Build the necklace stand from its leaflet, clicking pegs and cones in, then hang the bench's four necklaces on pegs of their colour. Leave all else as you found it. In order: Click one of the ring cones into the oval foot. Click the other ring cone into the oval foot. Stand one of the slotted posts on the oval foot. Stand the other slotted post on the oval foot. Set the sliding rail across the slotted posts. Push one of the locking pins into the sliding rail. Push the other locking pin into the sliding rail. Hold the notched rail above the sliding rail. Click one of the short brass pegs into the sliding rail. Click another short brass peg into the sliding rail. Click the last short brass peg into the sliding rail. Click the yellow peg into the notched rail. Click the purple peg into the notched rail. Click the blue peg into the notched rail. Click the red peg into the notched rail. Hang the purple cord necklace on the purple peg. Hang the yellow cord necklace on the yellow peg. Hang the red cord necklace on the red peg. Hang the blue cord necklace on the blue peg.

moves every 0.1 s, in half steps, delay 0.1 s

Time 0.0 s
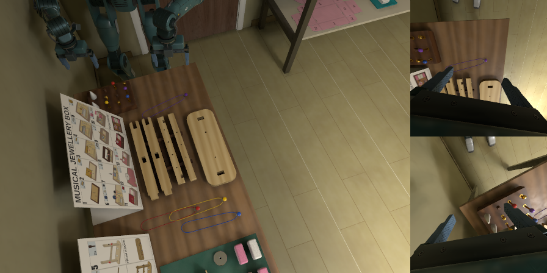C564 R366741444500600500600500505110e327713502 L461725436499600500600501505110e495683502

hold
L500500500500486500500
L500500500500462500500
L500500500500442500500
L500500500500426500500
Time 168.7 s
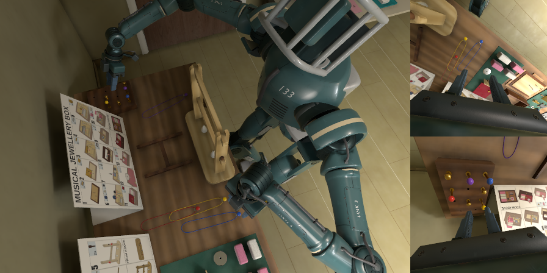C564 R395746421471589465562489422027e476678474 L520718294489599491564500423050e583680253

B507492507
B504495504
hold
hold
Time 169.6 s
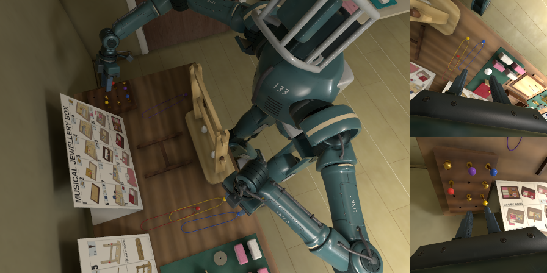C564 R392746420472589464563489423027e472678475 L519718295489599491565500424050e583680254

R482538509503480514500 L506500519
R479542513504478516500 L504500516
R481534512503484514500
R490518506502490510500
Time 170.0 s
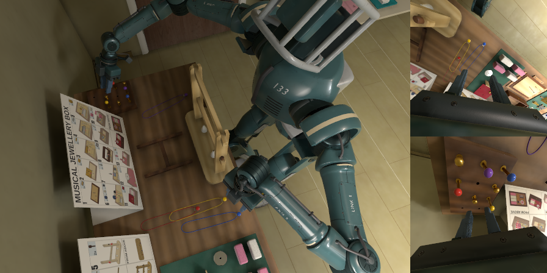C564 R388753423468587463573497432027e472683474 L520718298489599491565500424050e581680254

L500500500
R498500501
hold
hold
hold
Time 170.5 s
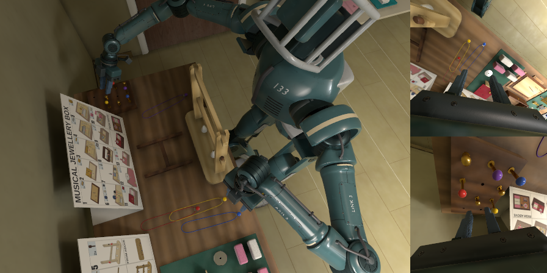C564 R387755423467586462575500434027e471685474 L520718298489599491565500424050e581680254

hold
L501500502
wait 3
R497516497
R496532495502502499500
R494538491
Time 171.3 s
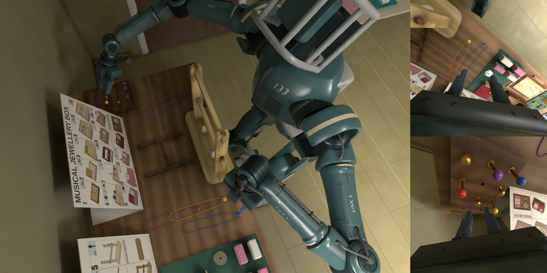C564 R387756423467586462575500434027e471686473 L520718298489599491565500424050e581680254

R490534491
R490530491
R492524490
R495514493
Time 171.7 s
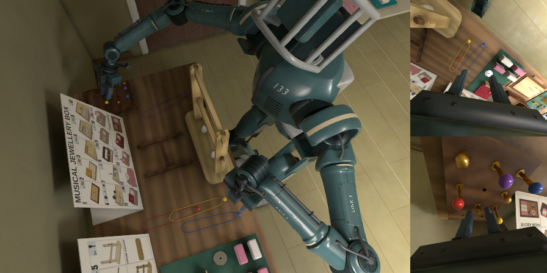C564 R386763421467587463575500433027e470690468 L520718298489599491565500424050e581680254

hold
hold
R499498503500500500473
hold
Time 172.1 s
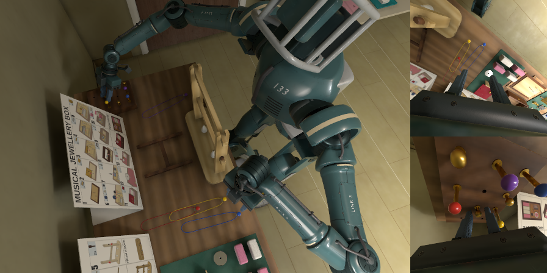C564 R385765420467587463575500433027e469692466 L520718298489599491565500424050e581680254

R500500500
hold
hold
hold
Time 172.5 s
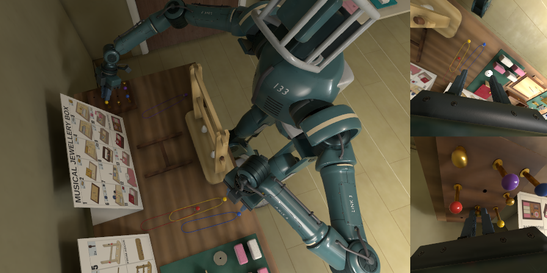C564 R385765420467587463574500433013e469692466 L520718298489599491565500424050e581680254

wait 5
R503502501
hold
hold
R500502500
R500498500
R500484500
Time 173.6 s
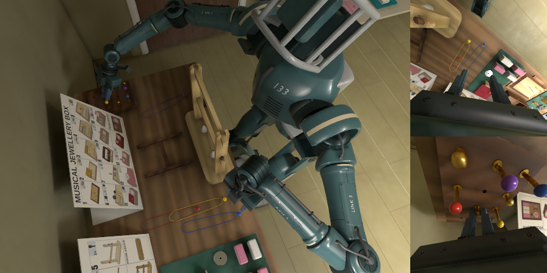C564 R385765420467587463575500433012e469691467 L520718298489599491565500424050e581680254

R501462497500498500500e502474510
R513444489499492503500e504464522
R526434474497486503500e510460530
R544428463498480505500e512460536
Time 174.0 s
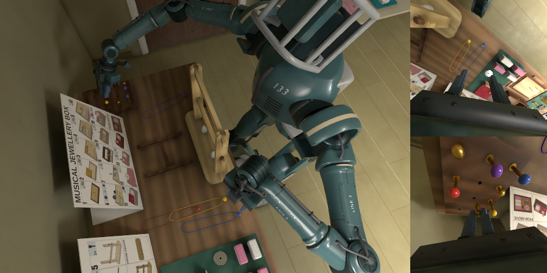C564 R387756419467586462577501436012e470687469 L520718298489599491565500424050e581680254

R555426455498474505500e520464539
R567432452498470505500e521468537
R576440453500470504500e520472533
R582454457501470504500e517476528
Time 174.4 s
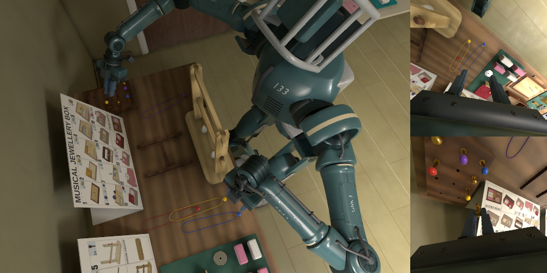C564 R400741409472584454588504452012e474679478 L520718298489599491565500424050e581680254

R581464461503472501500
R569474468504476500500
R549482476503482501500
R525490488
